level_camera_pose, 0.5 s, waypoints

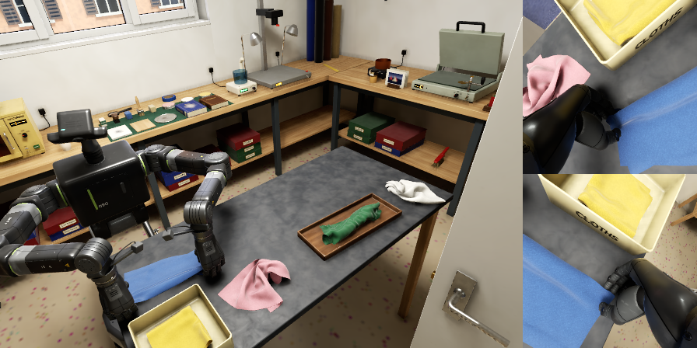R -460 797 581, -22 86 46, 46 51 -73, 25, tips 15 27 124, 21 66 125, 4 66 125, -13 67 122, -28 69 110. L -255 798 702, -31 86 40, -46 -50 73, 25, tips 15 -27 124, 21 -66 125, 4 -67 125, -12 -67 122, -28 -68 109. Base. Camera 823, -4 54 84, 100 8 0
R385699395478586546546551427025t500500500i500500500m500500500r500500500l500500500 L436699425469586540454450573025t500500500i500500500m500500500r500500500l500500500 B500500500

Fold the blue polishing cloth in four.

R386695395482589542546545424024 L437695424472589536454454576024i501500500
